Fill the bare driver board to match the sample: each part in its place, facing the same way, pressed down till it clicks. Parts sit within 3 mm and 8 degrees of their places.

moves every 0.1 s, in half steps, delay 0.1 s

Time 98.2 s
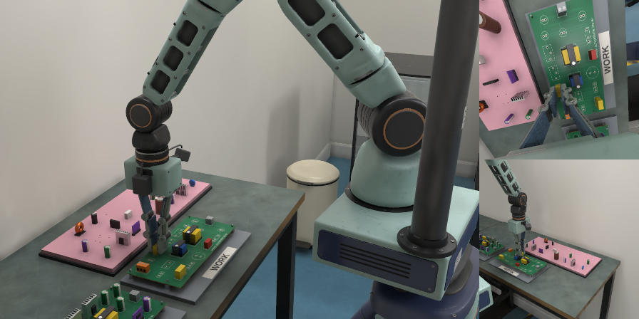C523 R459651497500600500592500460010e510510481

hold
hold
R500500500500500500514
R500500500500500500507
hold
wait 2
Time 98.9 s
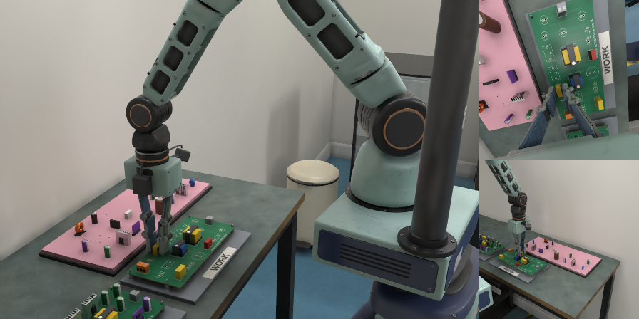C523 R459651497500600500592500460017e510510481

hold
R500492500
R500482500
R500470500
R498464502500496500500
R489474511500484500500
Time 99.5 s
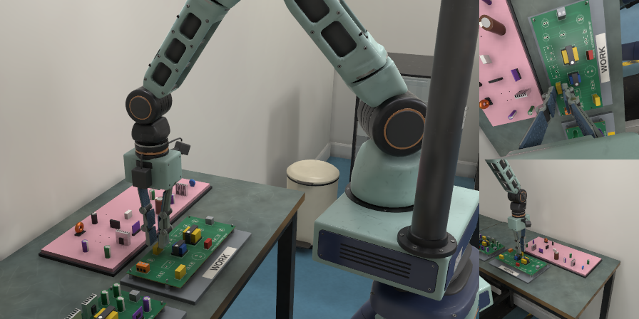C523 R459646497500600500592500460017e512508480

R478488523500466500500
R464498538500442500500
R449500550502420500503
R442500557502408500500
R440500559500404500500
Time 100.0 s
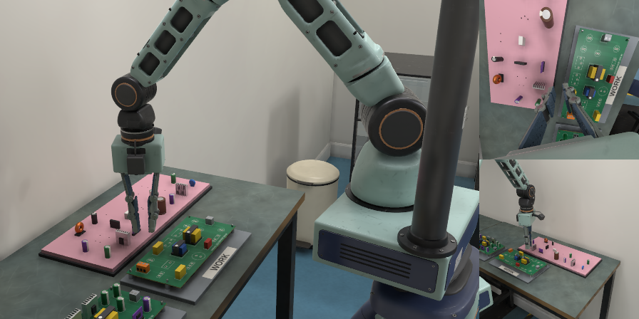C523 R448643508500600500598500520020e508511490

R440500561500402500500
R440502561500404500500
R445510552500414502500
R455516545500426502500
R469518530500450502500
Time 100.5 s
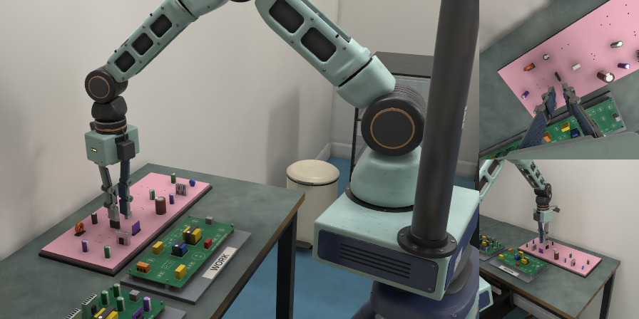C523 R433645523501600500550500586020e501523506

R485514514500476502500
R494506505502492502500
hold
hold
R500500500500500500500
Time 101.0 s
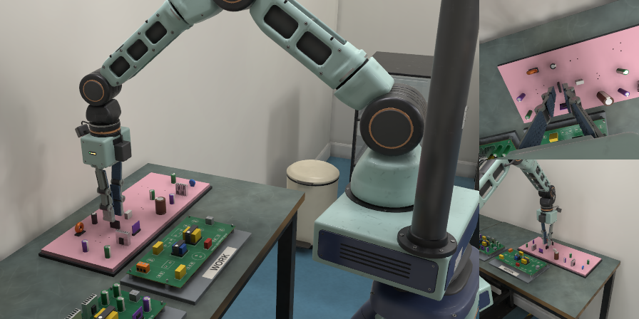C523 R431647525500600500540500591020e500525508

hold
R500502500
R502508500
R502516500
R502524500
R500526500
R498518500
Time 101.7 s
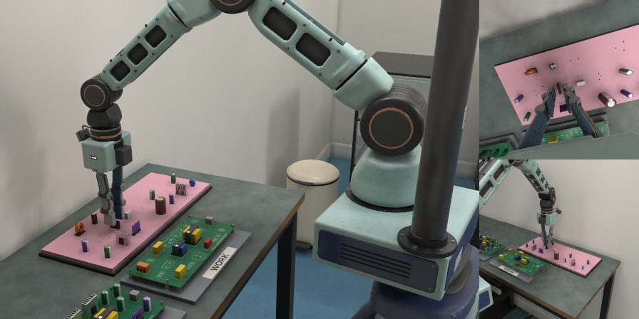C523 R431650525500600500540500592020e499526508

R500510500
hold
hold
hold
R500500500500500500480
hold
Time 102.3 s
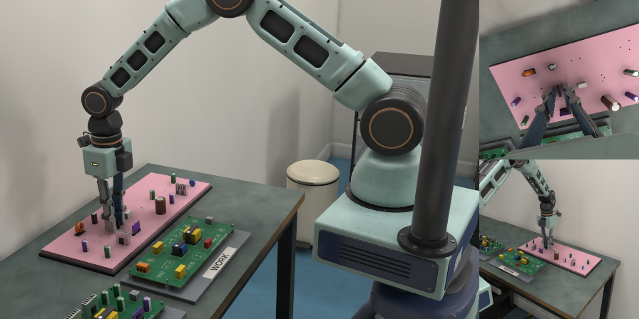C523 R431653525500600500540500592020e498528508

hold
hold
hold
hold
hold
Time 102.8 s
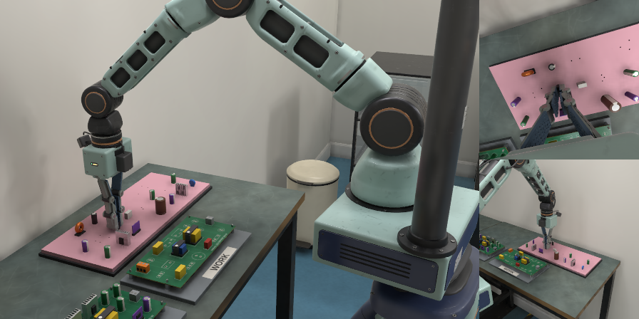C523 R431653525500600500540500592005e498528508

hold
R500492500
R500480500
R509462493500508500500
R522450481500520500500
R546454459500544500500
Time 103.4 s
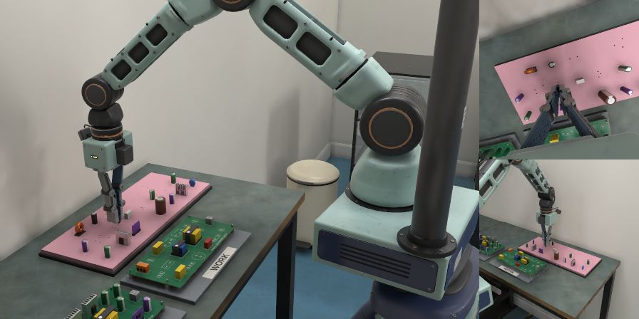C523 R432647524500600500544500590005e500525507

R567470436498568500500
R586486420498586498500
R595496415498594498500
R599500411498598498500
R599500411498598498500
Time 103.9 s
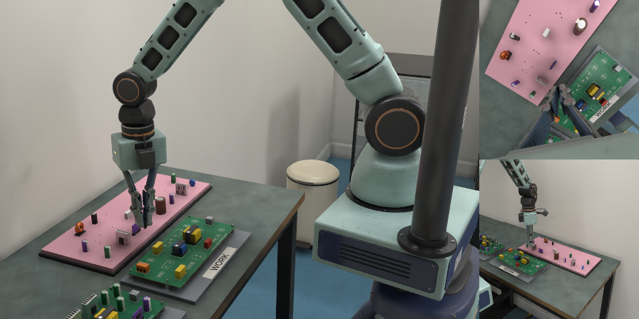C523 R456641502499600500596501529005e515506489

R592504417500592498500
R582508425500584498500
R564518443498564498500
R540528465498542498500
R518528484498520498500
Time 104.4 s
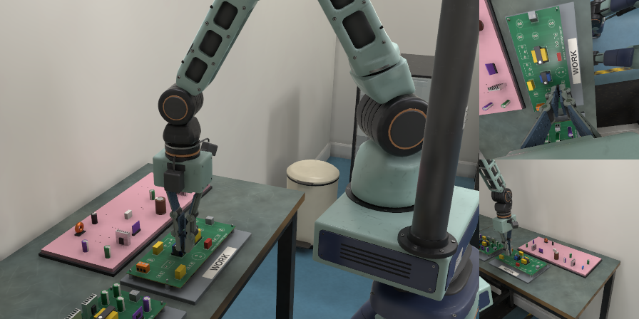C523 R476645485499600500593501462005e523501476

R503518494500506498500
R500508498
hold
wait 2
R498502502
R498506502
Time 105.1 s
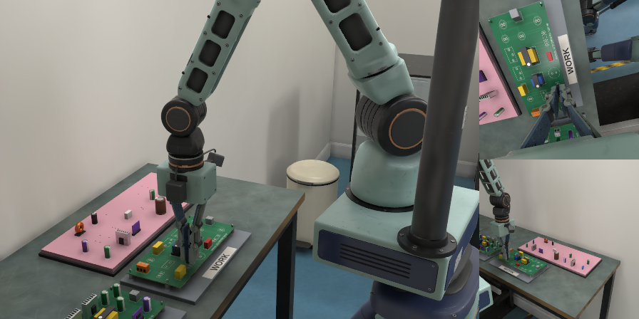C523 R476648484500600500592500460005e521502475

R500508502
R500508500
R500506500
R500506500
R500508500
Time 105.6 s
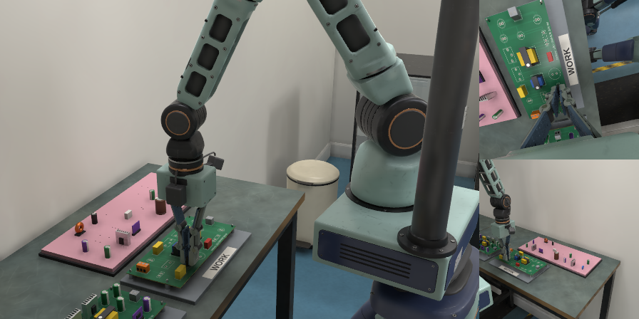C523 R476649485500600500592500460005e520503475

R500508500
R500506500
R500508500
R500510500
R500500500
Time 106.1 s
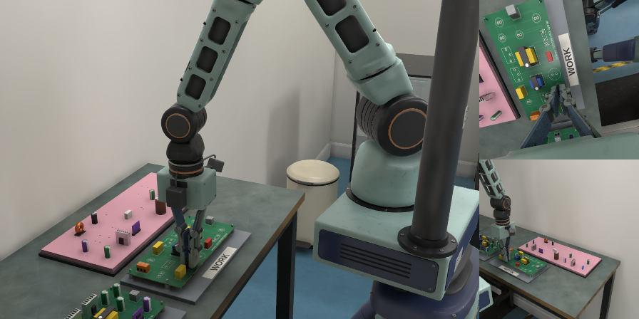C523 R476651485500600500592500460005e518504475

hold
hold
hold
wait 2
R500500500500500500514
R500500500500500500505
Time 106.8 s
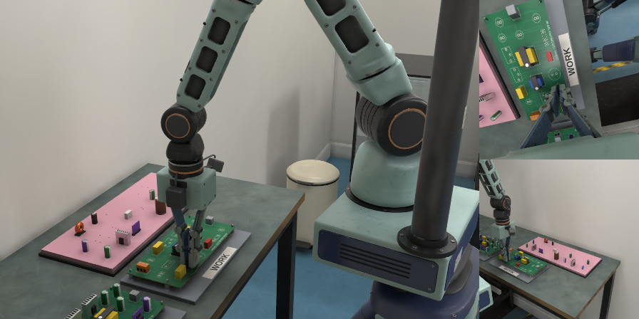C523 R476651485500600500592500460005e519504475

hold
hold
hold
hold
R500492500
R500482500
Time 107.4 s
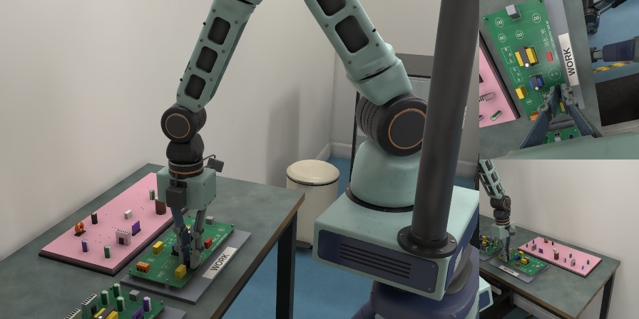C523 R476650485500600500592500460011e519504475

R500466504500498500500
R499458512500494500500
R498468538500482500500
R494484569500468500508
R491496604500452500500
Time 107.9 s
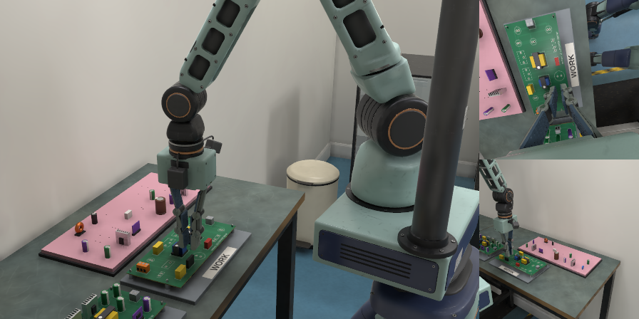C523 R475642493500600500596500473011e525500480

R492500626500440500500
R491500638500434500500
R491500638502434500500
R491500638502434500500
R491500638502434500500
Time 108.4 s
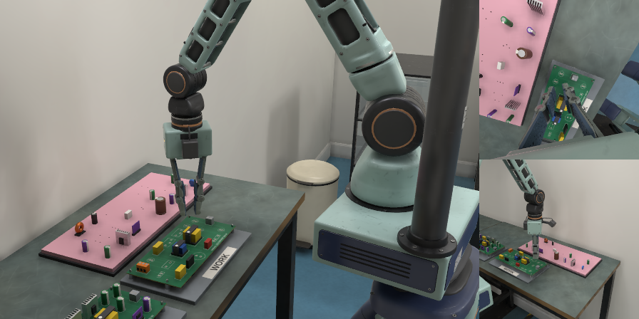C523 R473642529500600500595500532019e521504501

R491500640502434500500
R491500640502432500500
R493500636502434502500
R492502632502436502500
R494512609502446500500
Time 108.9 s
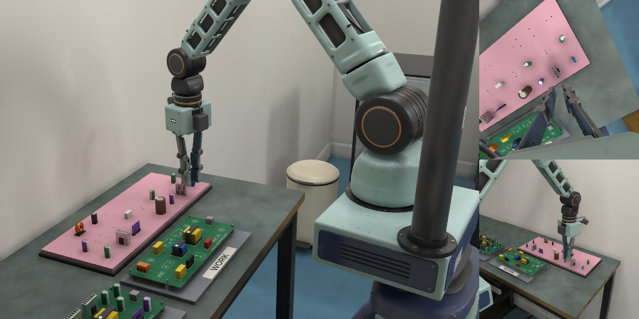C523 R471642567500600500558500582019e521514524

R495522581502460500500
R495522547502476502500
R496514519
R498506504502498502500
hold
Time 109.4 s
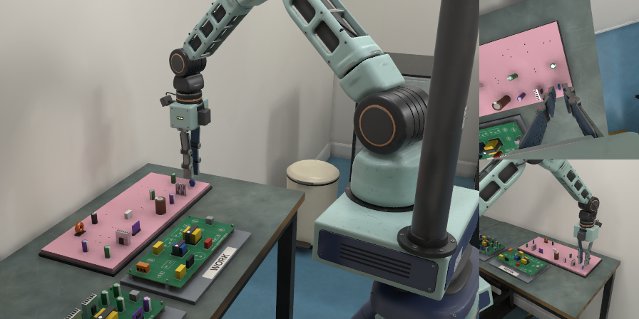C523 R469646578500600500540500592019e521520533

R500500500500500500500
R500500498
R500502498
R500508500
R502516500
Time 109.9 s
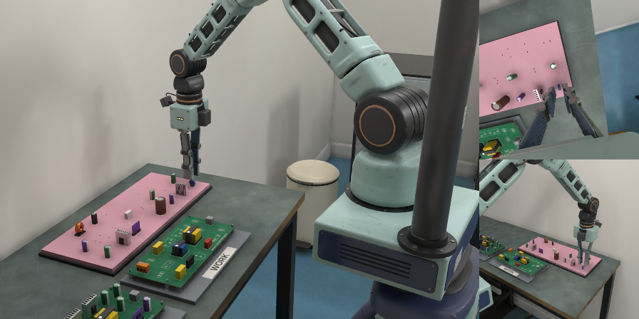C523 R470647578500600500540500592019e521520533

R502524500
R500526500
R498518500
R500510500
R500504500
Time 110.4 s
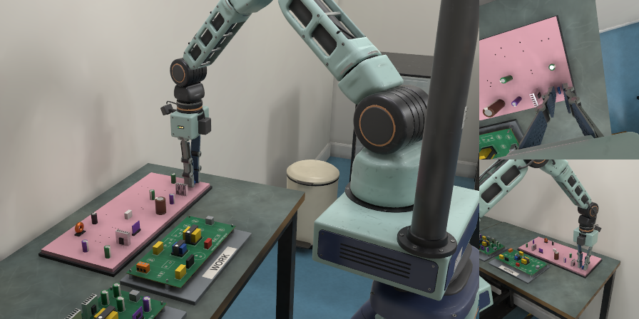C523 R470652578500600500540500592019e519523535

R500502500
R500500500500500500481
hold
R500500500
hold
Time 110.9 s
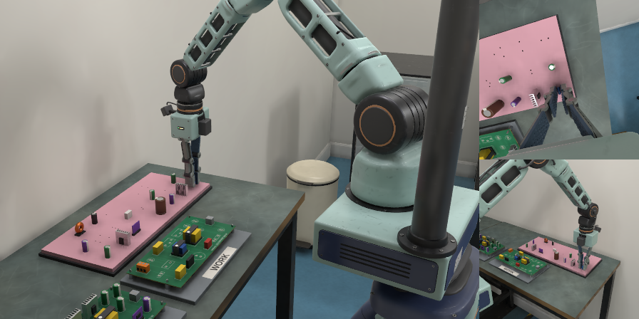C523 R470653578500600500540500592006e519523535

hold
hold
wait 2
R500492500
R500482498
R501462490500504500500
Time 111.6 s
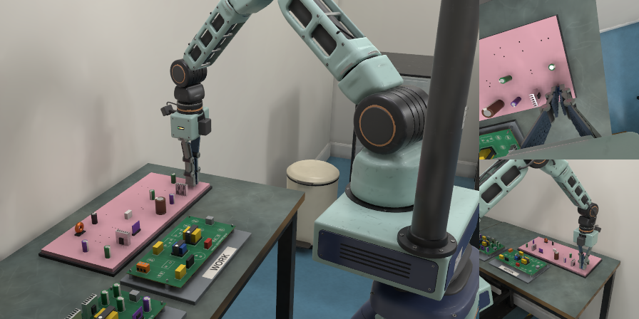C523 R470652578500600500540500592005e519522534

R499450476500510500500
R496454444500526500500
R492470408498540498500
R489486384500550498500
R490496368500558500500
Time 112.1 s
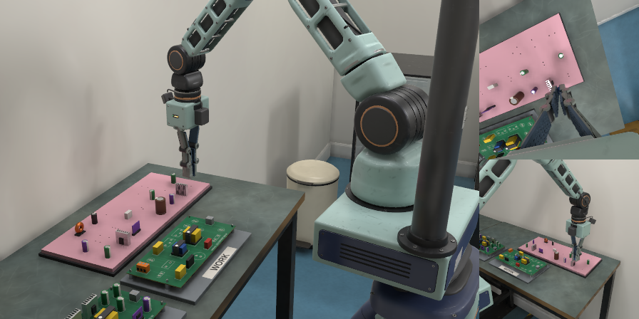C523 R469641563500600500560500580005e520512519

R491500364498560500500
R491500362498562500500
R489502362498562498500
R489502360498562498500
R489500362498562500500
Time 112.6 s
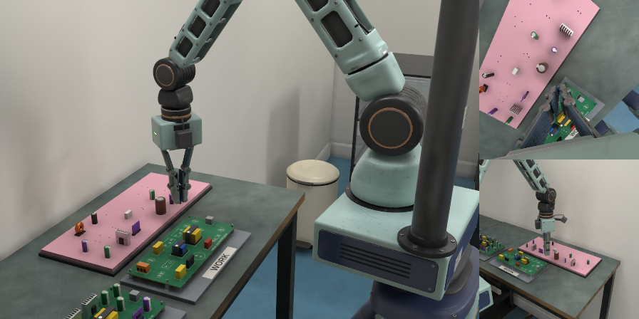C523 R466641526500600501594500534005e518505497

R491500360498562500500
R491502362498562500500
R489508364498560500500
R491520380498552500500
R493530404498544500500
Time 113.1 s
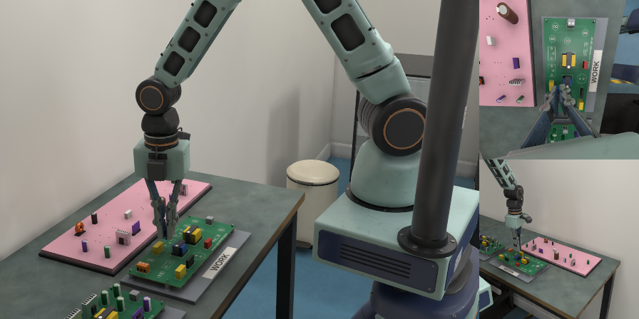C523 R463642488500600501597500477005e517504475

R495526440498528500500
R497516472498512500500
R499506492498504500500
R500502498
hold
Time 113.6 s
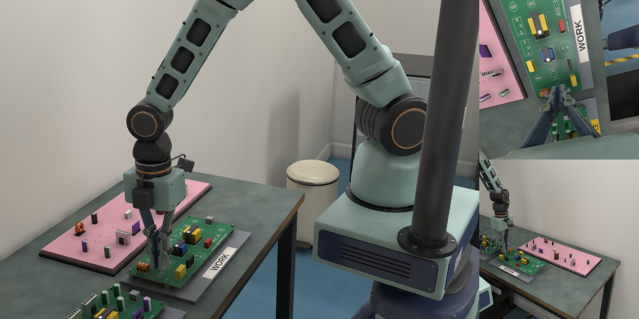C523 R462647477500600500592500460005e515507470

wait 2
R500502502
R500506502
R500508500
R500508500
R500508500
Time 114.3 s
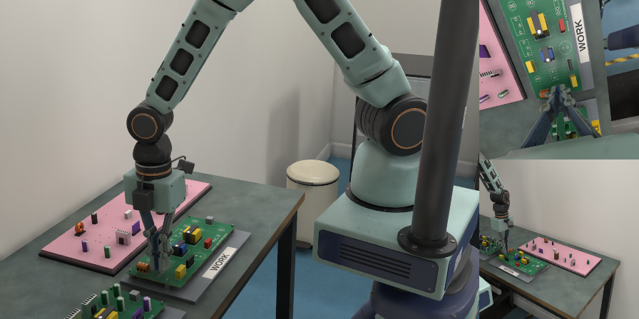C523 R463649477500600500592500460005e514508470

R500508500
R500506500
R500506500
R500508500
R500508500
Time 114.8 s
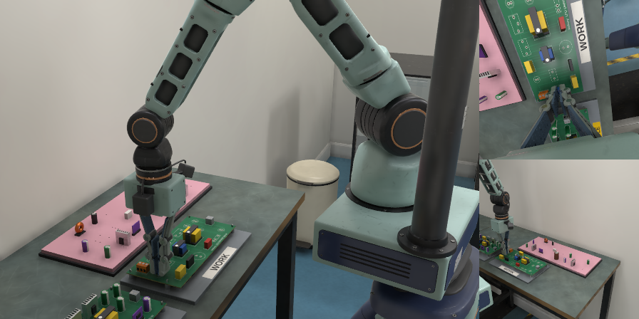C523 R462650477500600500592500460005e513508470

R500500500
hold
hold
hold
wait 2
R500500500500500500514
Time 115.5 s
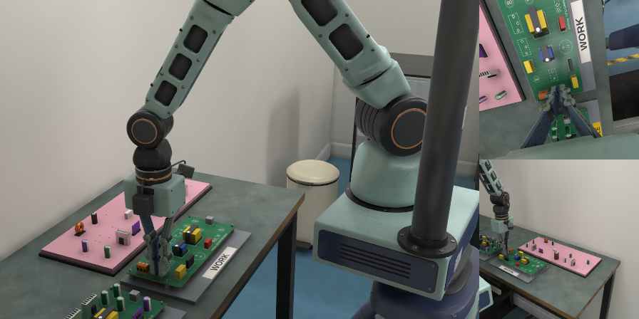C523 R462650477500600500592500460005e513508470

R500500502500500500505
hold
hold
hold
hold
R500492500
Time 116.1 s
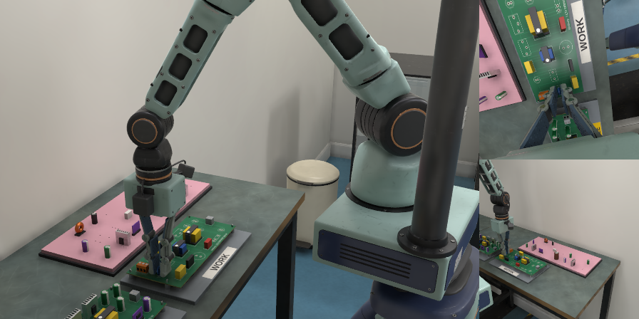C523 R462650477500600500592500460011e513508470

R500484500
R500474500
R499468506
R490476523
R479490545
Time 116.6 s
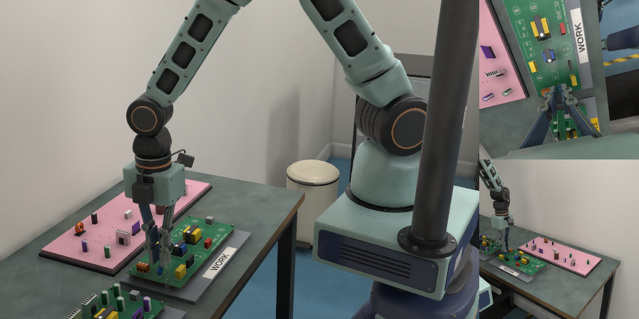C523 R462644478500600500592500460011e516506471

R466500576
R455500600500502500506
R448500614
R448500614
R455504604
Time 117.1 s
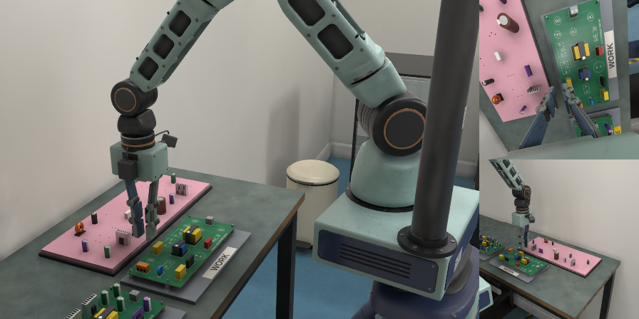C523 R449644506501600500591499460017e508512484

R463506587
R476508555
R487506528
R495502509
hold
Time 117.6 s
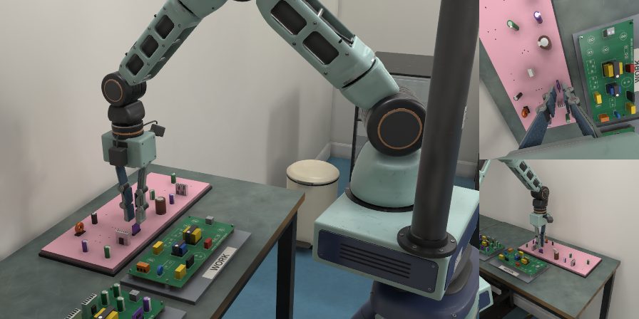C523 R444646519501600500591499460017e503517491

R500500500
hold
R500502500
R500510500
R498518500
R498526500
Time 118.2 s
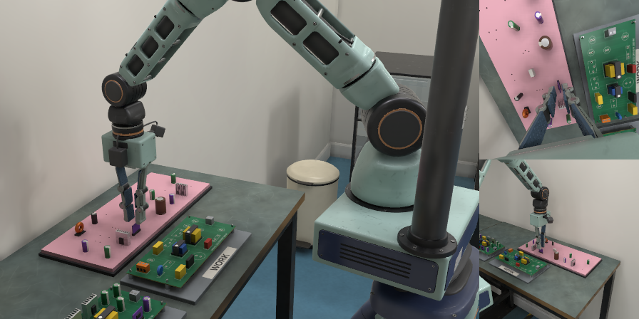C523 R444646520500600500591500460017e502517491

R498528500
R500522500
R500510500
R500504500
hold
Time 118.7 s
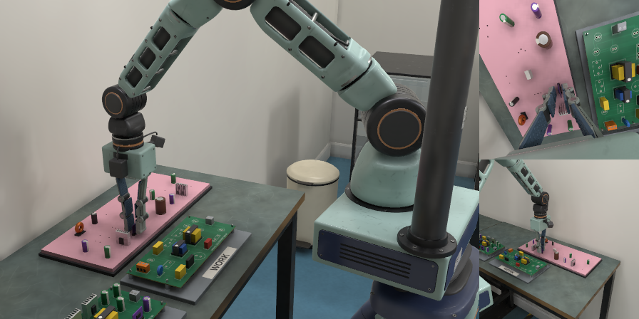C523 R443652520500600500591500460017e500520491

hold
R500500500500500500483
hold
hold
hold
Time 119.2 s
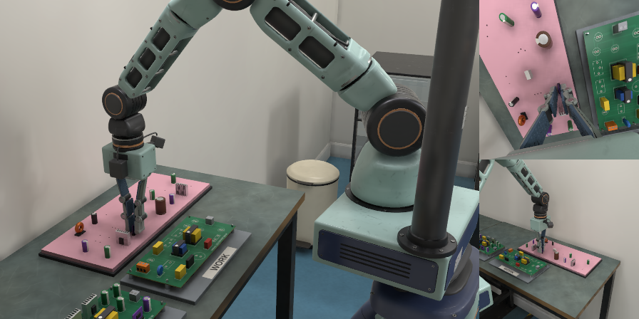C523 R443652520500600500591500460003e500520491

hold
hold
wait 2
R500492500
R502480500500496502500
R506462499500486502500
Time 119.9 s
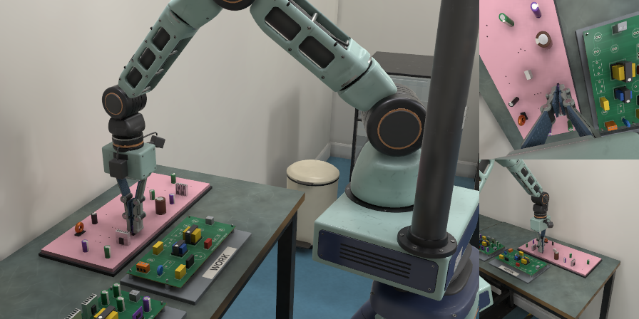C523 R443652520500600500591500460003e500520491

R514448498500474500500
R528450495500450498500
R539464492502426498500
R545480491502412500500
R545494489500406500500
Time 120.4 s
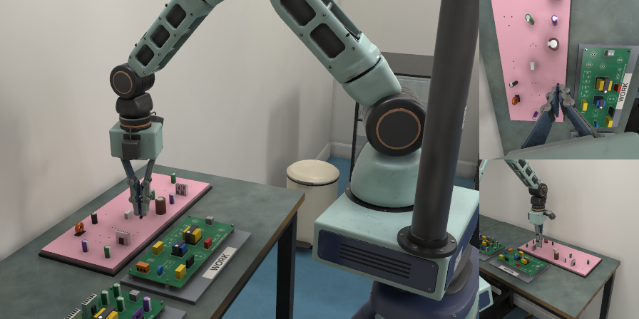C523 R450640518499600501600501505003e512509493

R547500489500404498500
R547500489500404498500
R547500489500406498500
R547500491500406498500
R547500491502402500500
